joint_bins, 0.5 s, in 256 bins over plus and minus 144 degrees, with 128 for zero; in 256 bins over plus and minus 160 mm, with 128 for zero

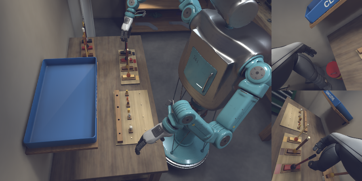R joints 34 112 -67 101 156 -37 -86, 307 -523 225, 3 2 -100, 80 60 3, 35, tips 15 22 124, 24 72 126, 6 72 125. L joints 43 17 -10 108 18 -106 15, 537 247 292, 0 0 -100, -100 0 0, 96, tips 15 12 123, 21 -106 124, 4 -106 125. Torso joints 395. Base. Camera 782 552 1104, -30 -56 -77, -90 43 4

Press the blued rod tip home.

135 128 125 128 123 125 133 92 128 128 128 128 128 128 128 128 128 128 128 128 128 128 128 128 255 128 128 128 128 128 128 128 128 128 129 128 128 128
